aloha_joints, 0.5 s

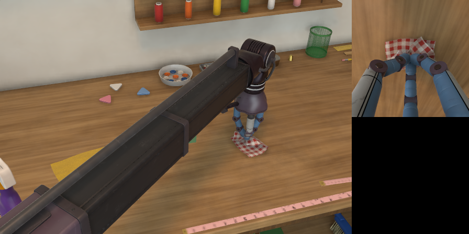R joints 6 238 235 0 -90 -31, 959 -94 846, 0 0 -100, 90 43 0, 0, tips 0 -8 148, 6 4 149, -6 4 148. Torso joints 612. Camera 84 -362 1580, 69 39 -60, 49 -87 0
[0.103, 0.238, 0.235, -0.001, -1.570, -0.546, 0.00, 0.000, -0.008, 0.148, 0.006, 0.004, 0.149, -0.006, 0.004, 0.148, 0.612]

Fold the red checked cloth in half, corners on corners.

[0.114, 0.233, 0.231, -0.001, -1.571, -0.462, 0.37, 0.000, 0.026, 0.122, -0.034, -0.020, 0.107, 0.032, -0.019, 0.108, 0.612]
